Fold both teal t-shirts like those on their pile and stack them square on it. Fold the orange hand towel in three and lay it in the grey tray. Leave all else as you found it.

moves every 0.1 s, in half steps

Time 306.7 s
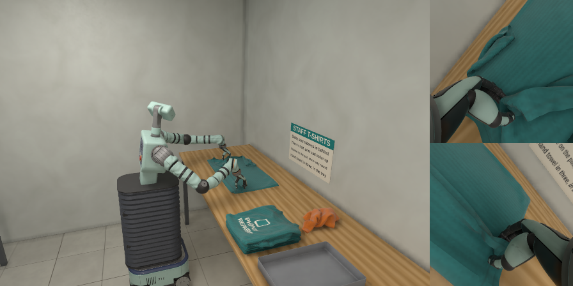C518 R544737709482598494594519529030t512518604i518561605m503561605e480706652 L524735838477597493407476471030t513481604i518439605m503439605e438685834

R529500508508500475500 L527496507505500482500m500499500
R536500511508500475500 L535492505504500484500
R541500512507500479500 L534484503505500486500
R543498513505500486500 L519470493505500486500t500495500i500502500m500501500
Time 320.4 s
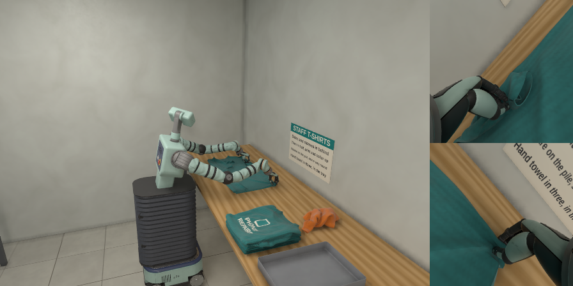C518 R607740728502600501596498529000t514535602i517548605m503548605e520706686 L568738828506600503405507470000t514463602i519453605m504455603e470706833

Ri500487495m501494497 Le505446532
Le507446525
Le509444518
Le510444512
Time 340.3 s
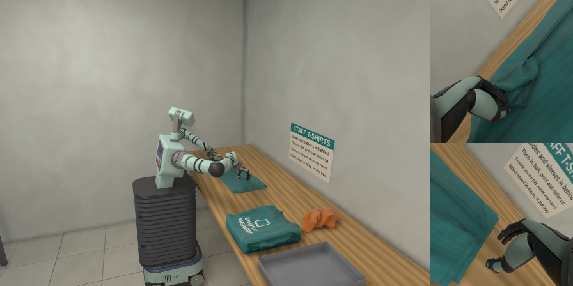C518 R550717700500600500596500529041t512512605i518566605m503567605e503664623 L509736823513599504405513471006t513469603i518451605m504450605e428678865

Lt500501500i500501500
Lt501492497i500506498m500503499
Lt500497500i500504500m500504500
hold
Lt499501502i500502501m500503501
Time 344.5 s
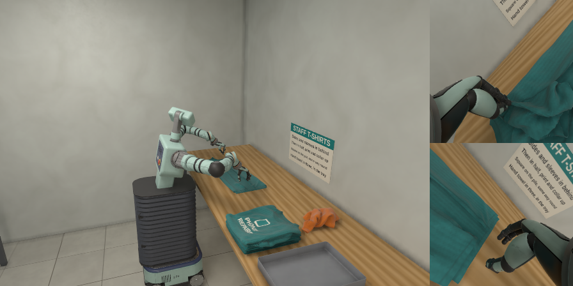C518 R550717700500600500596500529041t512512605i518566605m503567605e503664623 L517715828513599504406514470000t511460601i520459605m502459604e430668865

L490516492t498515501i501488502m499489502
L488518493499502502500t499510502i500493501m500493501
L488520493499502504500t501509501i499491500m500492500
L488520493499500504500i499495499m501495500
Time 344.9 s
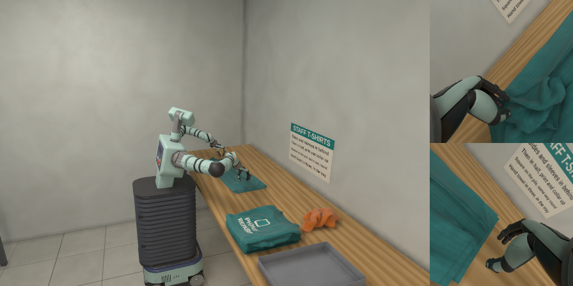C518 R550717700500600500596500529041t512512605i518566605m503567605e503664623 L515719827511599503405511471011t510473603i521449607m502450606e430670865

L488520493t501507501i499493499m501493500
L488520495499500502500t501503501i498497500m501496500
L490520494t501506501i498494500m501494500
L490520494499500502500t501503500i499497499
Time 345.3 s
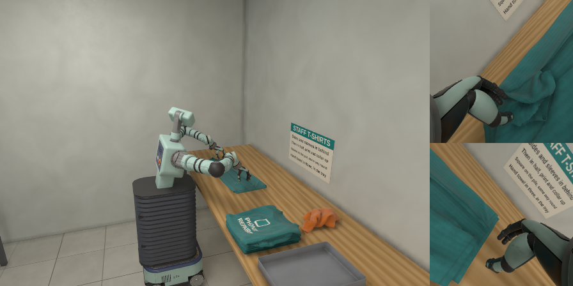C518 R550717700500600500596500529041t512512605i518566605m503567605e503664623 L513725825508600503405509471025t511480604i519442606m503442606e430672865

L490522494499500504500t501505500i499495499m500495499
L491522496t501502500i499498499m500498499
L493522496t501504501i499496500m500497500
L493522498499500502500m500497500e506508498
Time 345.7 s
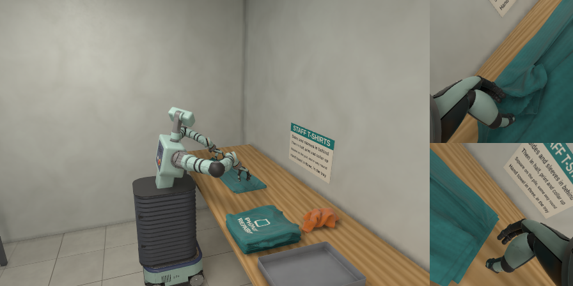C518 R550717700500600500596500529041t512512605i518566605m503567605e503664623 L511730824506600502405507471034t512484604i518438605m503438605e430675865

L496522499
L498522499
L498524499
L498520499
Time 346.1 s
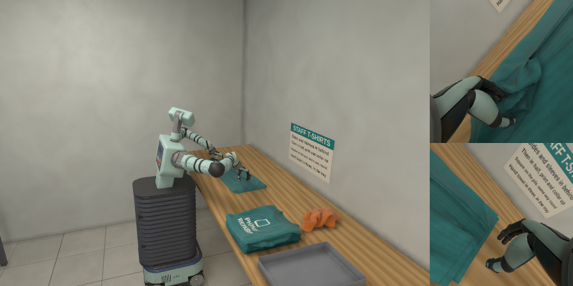C518 R550717700500600500596500529041t512512605i518566605m503567605e503664623 L511736824505600502405506471038t512486605i517436606m503435605e431678865

L498512501
L498506501
hold
hold
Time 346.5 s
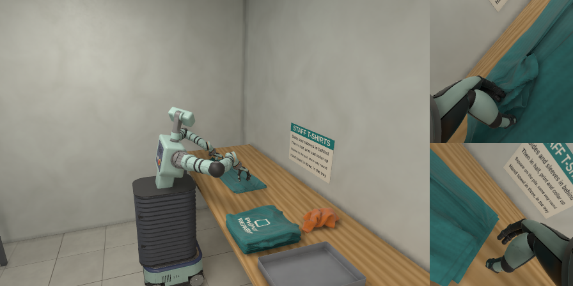C518 R550717700500600500596500529041t512512605i518566605m503567605e503664623 L511738824505600502405506471038t513486605i517436606m503435605e431679865

Lt500500499
hold
Lm501500500
Lt500498500i500502500m500502500
Lt501492499i500505499
L498498499t501485498i500510498m500505499
Lt501480495i500513497m500507498
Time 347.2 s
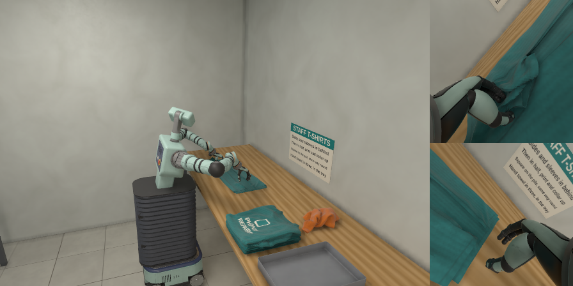C518 R550717700500600500596500529041t512512605i518566605m503567605e503664623 L511738824505600502405506471024t513477603i517442604m503438605e431679865

Lt501488498i500509499m500506499
Lt500496500i500504500m500503500
Lt500504502i500498501m500500501
Lt499510502i500494501m500498501
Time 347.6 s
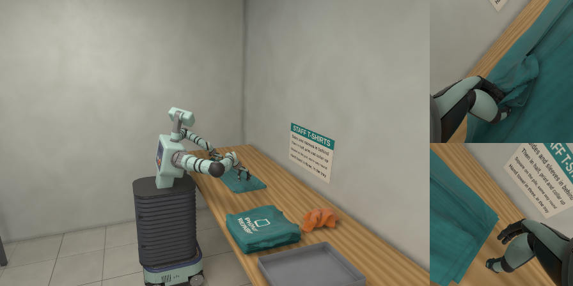C518 R550717700500600500596500529041t512512605i518566605m503567605e503664623 L511738824505600502405506471014t514471602i517447604m503442604e431679865

Lt499512502i500492501m500497501
Lt499510502i500493501
Li500495501m500497501
Lt500501501i500499501m500500501
L498498499
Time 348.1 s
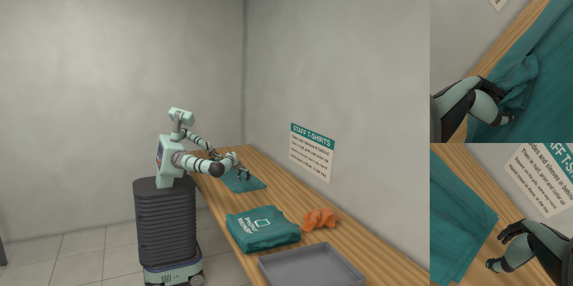C518 R550717700500600500596500529041t512512605i518566605m503567605e503664623 L511738824505600502405506471029t512481605i518439605m503439605e431679865

L496498499t500497500i500502500m500503500
Lt501494499i500504499
Lt501487497i500509498m500505498
Lt501484495i500511497m500506498
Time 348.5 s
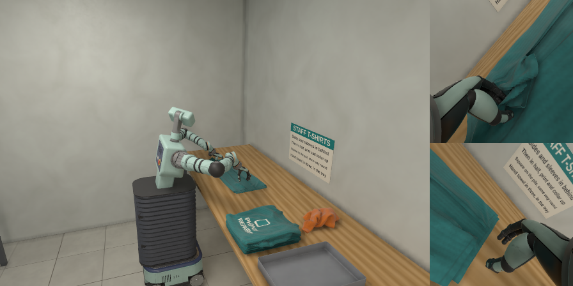C518 R550717700500600500596500529041t512512605i518566605m503567605e503664623 L510738824505600502405506471020t513475604i517443605m503442605e430679865

Lt501486495i500509497m500506498
Lt501489496i500508498m500505499
L496498499t501493498
Lt501493498i500506499m500503499
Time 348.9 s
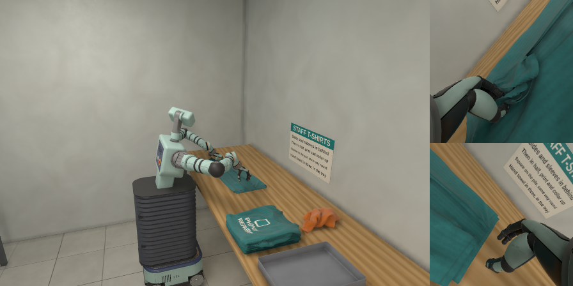C518 R550717700500600500596500529041t512512605i518566605m503567605e503664623 L510738824505600502405506471002t514463600i518450603m503448604e430679865

Li499507498m500503499
Lt501492497m500504499
L498498499t501491497i499508498
L496498499i500509497m501504499
Lt501490496
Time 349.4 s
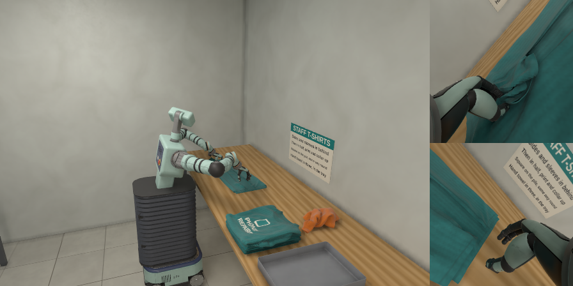C518 R550717700500600500596500529041t512512605i518566605m503567605e503664623 L510738824505600502405506471000t514463601i517450604m504450603e430679865

Li500510496m500504499
L498498499m500504499
Lt501489496
Lm500504499
L496498499i499511496
Lt501489495m500505498
hold
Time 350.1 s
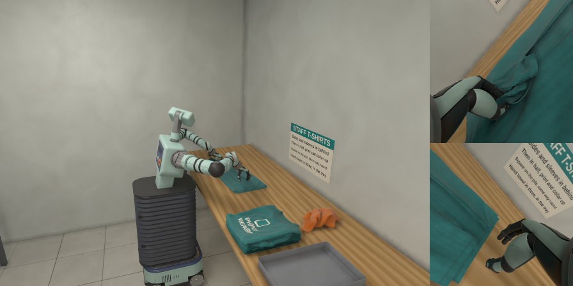C518 R550717700500600500596500529041t512512605i518566605m503567605e503664623 L509738824505600502405506471000t514462602i517450605m503451604e430679865

L498498499i500512496
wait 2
Lt501488495
Lm501505498
hold
Li499512495
hold
L498496499
L498490499
L498480501501500498500
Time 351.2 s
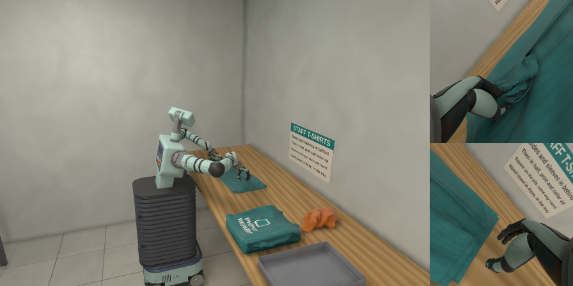C518 R550717700500600500596500529041t512512605i518566605m503567605e503664623 L509738823505600502405506471000t515463602i519451605m504452604e430678865

L500470500503500495500
L501460502501500496500t500487494
L502456501501500496500
L502458501501500496500
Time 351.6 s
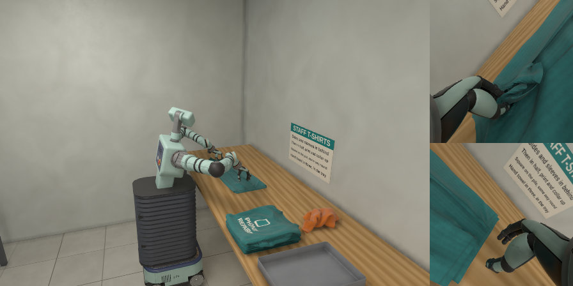C518 R550717700500600500596500529041t512512605i518566605m503567605e503664623 L510730824509600503405509471000t515463602i519451605m504452604e429675865

L505460505501500496500
L510460508501500496500
L512464507
L517464508501500498500
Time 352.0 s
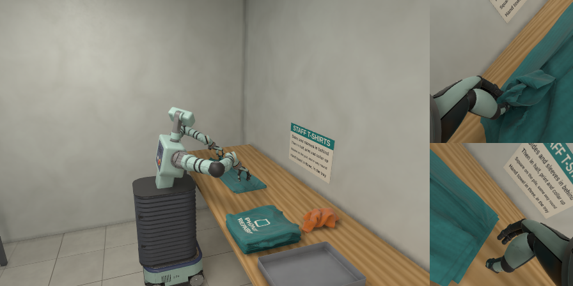C518 R550717700500600500596500529041t512512605i518566605m503567605e503664623 L512722825511599503405512471000t515463602i519451605m504452604e428671865

L520466511
L520468511501500496500
L515476508
L510484506
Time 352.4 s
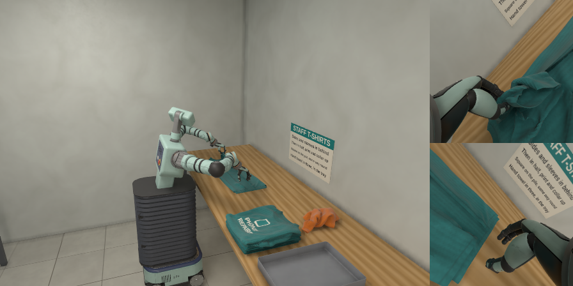C518 R550717700500600500596500529041t512512605i518566605m503567605e503664623 L516716827513599504405514471000t515463602i519451605m504452604e429669865

hold
L500496500
L498496499
hold
hold
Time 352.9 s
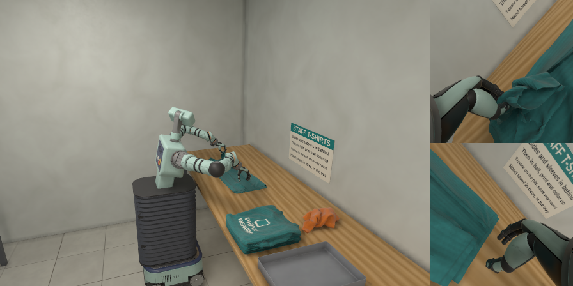C518 R550717700500600500596500529041t512512605i518566605m503567605e503664623 L518715828513599504405514471000t515463602i519451605m504452604e430669865

hold
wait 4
L505490503
L512480505
L521470509
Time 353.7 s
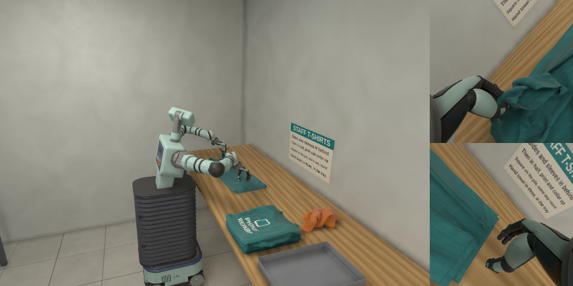C518 R550717700500600500596500529041t512512605i518566605m503567605e503664623 L520713829513599504405514471000t515463602i519451605m504452604e431668865

L528464513
L531466514
L533468514
L535470513
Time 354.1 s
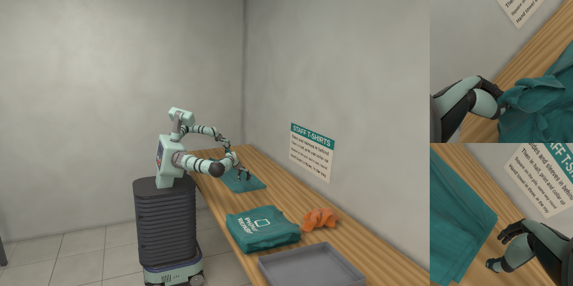C518 R550717700500600500596500529041t512512605i518566605m503567605e503664623 L527706832513599504405514471000t515463602i519451605m504452604e435668864

L537472515502498499500
L540474516
L540478516500500500500
L540480516e532500489
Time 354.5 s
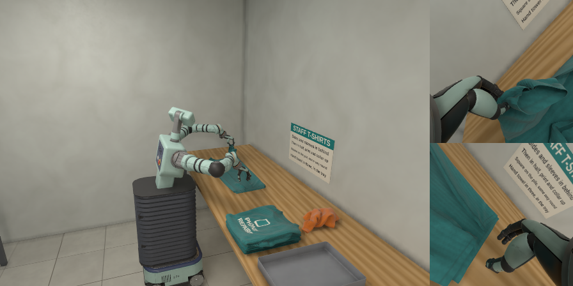C518 R550717700500600500596500529041t512512605i518566605m503567605e503664623 L537701836512599504405513470000t515463602i519451605m504452604e442668862

L542480515500500500500e536498486
L542484515501500502500
L542486515499500502500
L542492515
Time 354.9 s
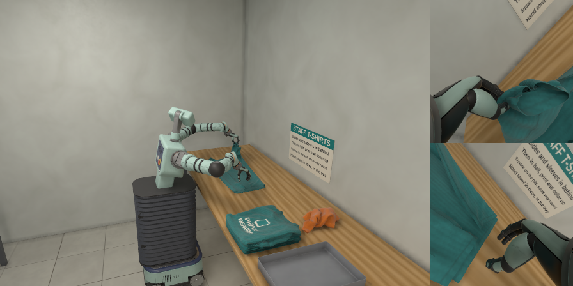C518 R550717700500600500596500529041t512512605i518566605m503567605e503664623 L547699839510599503405510470000t515463602i519451605m504452604e450668859

L544496515501500502500
L544502515501500502500
L541510514
L537518515500500500500
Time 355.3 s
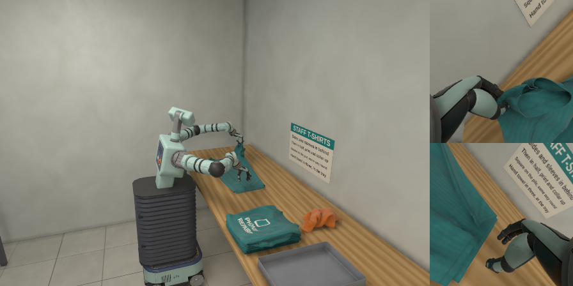C518 R550717700500600500596500529041t512512605i518566605m503567605e503664623 L557701843508600502405508470000t515463602i519451605m504452604e458670854

L535520513501500502500
L525516510
L516512506500498500500
hold
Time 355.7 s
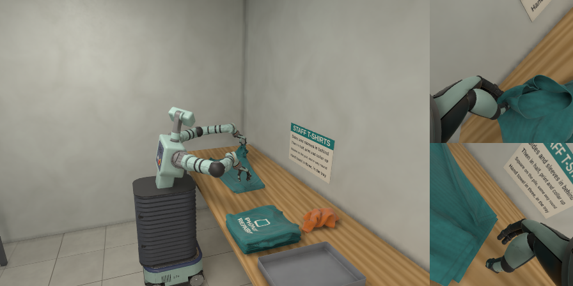C518 R550717700500600500596500529041t512512605i518566605m503567605e503664623 L562705845506600502405507470000t515463602i519451605m504452604e464672850

hold
hold
hold
hold
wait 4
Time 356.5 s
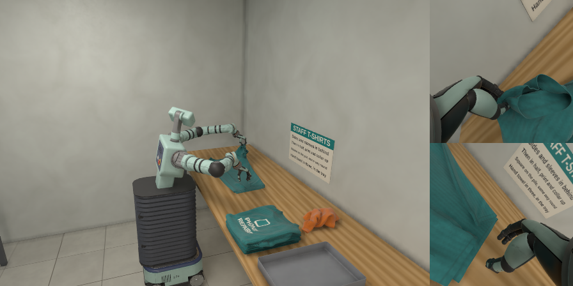C518 R550717700500600500596500529041t512512605i518566605m503567605e503664623 L562705845507600502405507470000t515463602i519451605m504452604e464672850

L488492495
L476488490499502498500
L465488485501502496500
L453488482
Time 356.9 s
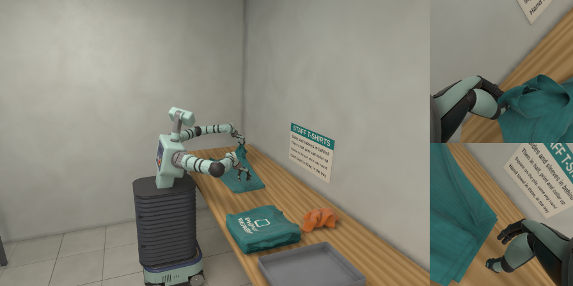C518 R550717700500600500596500529041t512512605i518566605m503567605e503664623 L558703843509600503405509470000t515463602i519451605m504452604e460672853

L449492479501500496500
L448494477
L449500479499500496500
L451506480501502496500
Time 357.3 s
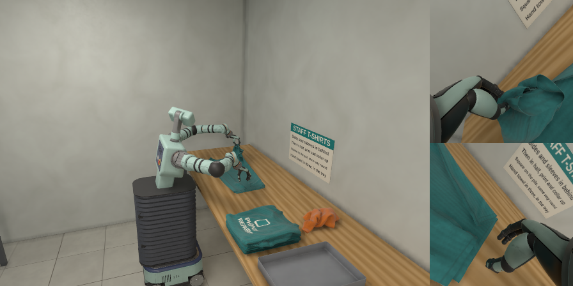C518 R550717700500600500596500529041t512512605i518566605m503567605e503664623 L547703838512599504405513470000t515463602i519451605m504452604e450671859

L451512480501502496500
L451516480501500496500
L453520482501500496500
L456522483501500496500
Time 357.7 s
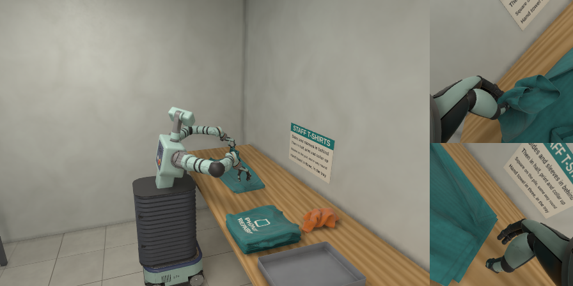C518 R550717700500600500596500529041t512512605i518566605m503567605e503664623 L537707834516598505406517471000t515462602i519451605m504452604e442671862

L456526485501500496500
L459530486501500496500
L463534487501500496500e479506506
L466538489501500496500
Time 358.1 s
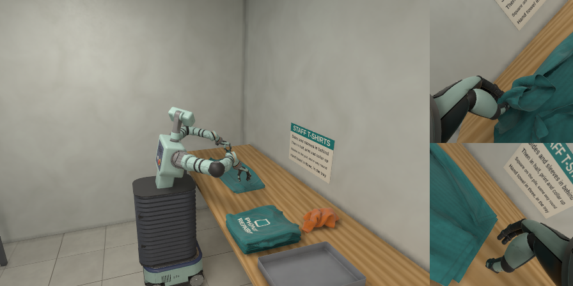C518 R550717700500600500596500529041t512512605i518566605m503567605e503664623 L528714831520598506407521471000t515462602i519450605m504452604e435672864

L468540490501500496500
L470542490
L473542491501500498500
L475542492501500496500
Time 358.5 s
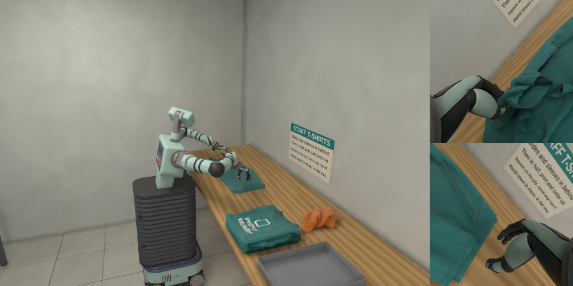C518 R550717700500600500596500529041t512512605i518566605m503567605e503664623 L522724829523597507407524471000t515462602i519450605m504452604e431676865

L482532495
L489520497
L495510497502500499500
L498500499
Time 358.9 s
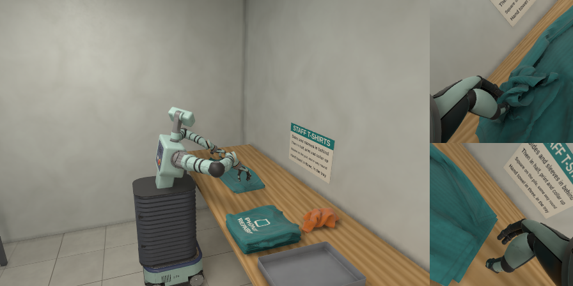C518 R550717700500600500596500529041t512512605i518566605m503567605e503664623 L520729828525597508408526472000t515462602i519450605m504452604e430679865

hold
hold
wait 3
R503498510
R510500520501500498500t501501500m500499500
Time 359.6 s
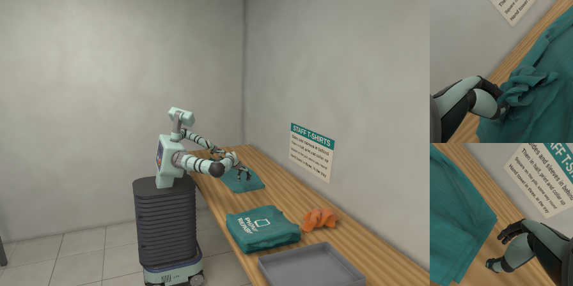C518 R550717701500600500596500529041t512512605i518566605m503567605e504665623 L520729828525597508408526472000t515462602i519450605m504452604e430679865

R517502533
R519506540501500496500m501500500
R522510544t500501500i500499500m500499500
R522514544501500498500
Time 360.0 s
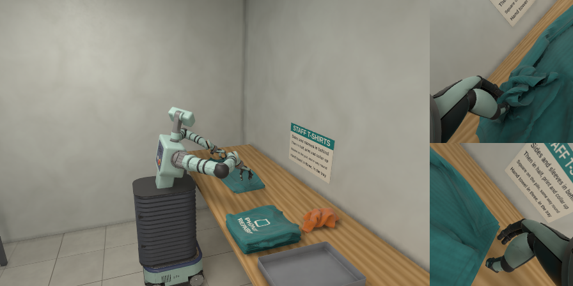C518 R555719710502600500596498529040t513513605i518566605m504566605e511670630 L520729828525597508408526472000t515462602i519450605m504452604e430679865

R520516542
R519520540501498498500
R519524538
R518526536501500498500e523524539
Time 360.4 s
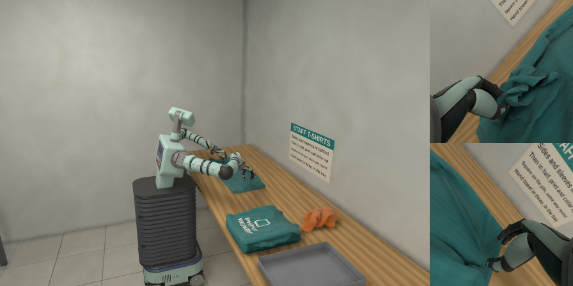C518 R560725719502600501595497530039t513513605i518565605m503565605e517676639 L520729828525597508408526472000t515462602i519450605m504452604e430679865

R518528534
R517532531
R510538520
R503544510
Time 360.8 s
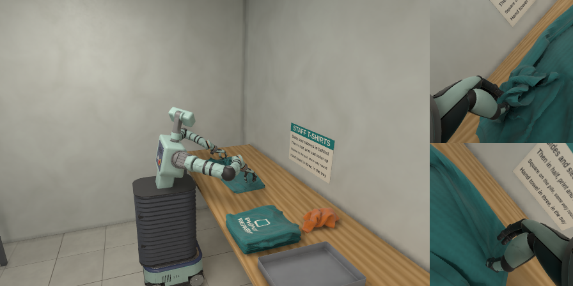C518 R564733726503600501595497530039t513513605i518565605m503565605e520682646 L520729828525597508408526472000t515462602i519450605m504452604e430679865

R501536502
R498522501
R498508499
hold
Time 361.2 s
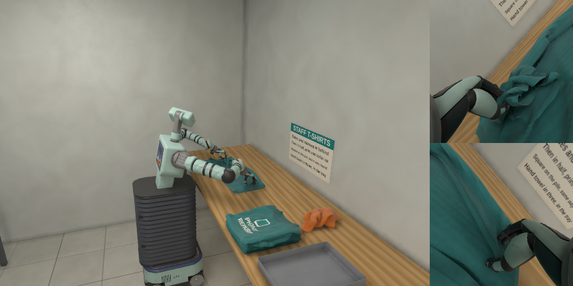C518 R564739726503600501595496530039t513513605i518565605m503565605e520685647 L520729828525597508408526472000t515462602i519450605m504452604e430679865

hold
Rt500504500i500498500m500499500
Rt501512498i499493499m500496499
R498498499t501519496i499488498m500494499
Rt501518496i499487498m500493499
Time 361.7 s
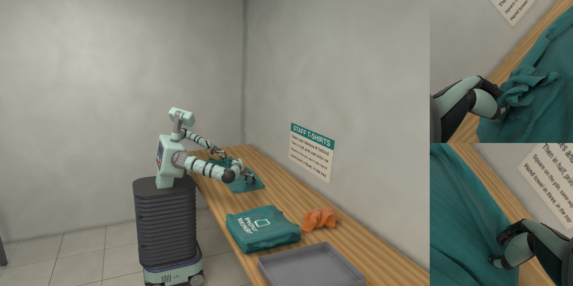C518 R564739726503600501595496530025t513523603i517559605m503562604e520685647 L520729828525597508408526472000t515462602i519450605m504452604e430679865

Rt501513497i500490498m500493499
Rt500503500i500496500
Rt500499501
R497496497t499493502i500504501m500501501
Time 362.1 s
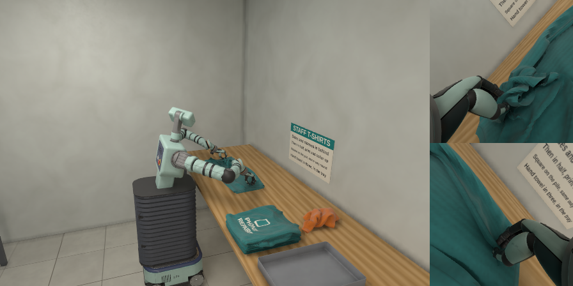C518 R564739726503600501595496530007t514533601i517551604m503556604e520685647 L520729828525597508408526472000t515462602i519450605m504452604e430679865

Rt499488503i501507502m500503502
R498498499t499488502i501508501m500504501
Rt499491502
Ri500503500
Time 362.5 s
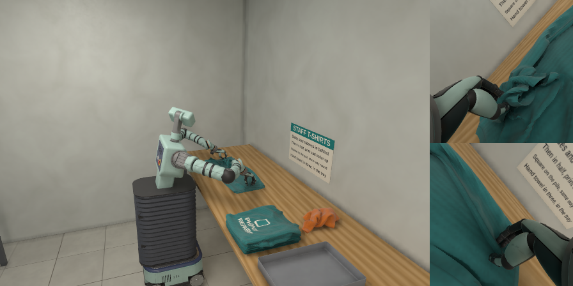C518 R564739726504600501595496530024t513521604i518558605m503559605e520685646 L520729828525597508408526472000t515462602i519450605m504452604e430679865

hold
Rm500500501
Rt500504499m500501500
Rt501509498i500497500m500499500
Rt501515497i500493499m500497499
Rt502518495i500490498m500495499
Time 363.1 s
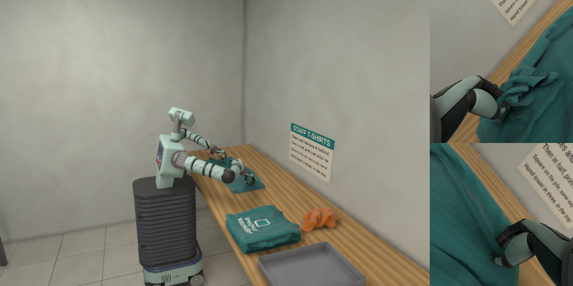C518 R564739726504600501595496530021t513524604i518558605m503559605e520685646 L520729828525597508408526472000t515462602i519450605m504452604e430679865

Rt501516495i499490497m500494499
R496496499i499492498m500495499
Rt500507497i500494498m500495499
Rt501506498
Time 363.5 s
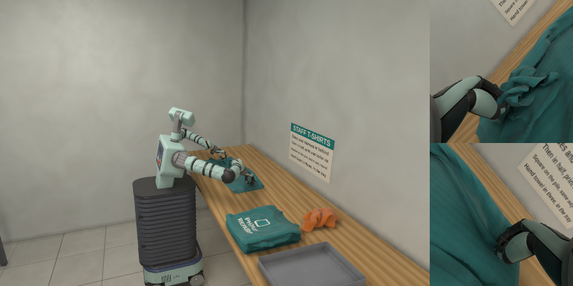C518 R564739726503600501595496530001t514538600i517550603m503553604e520685646 L520729828525597508408526472000t515462602i519450605m504452604e430679865

R498498499t501507498i500493498m500497500
Rt501508497i499492498m500498500
R497498497t500508497m500497500
Rt501509496i500490497
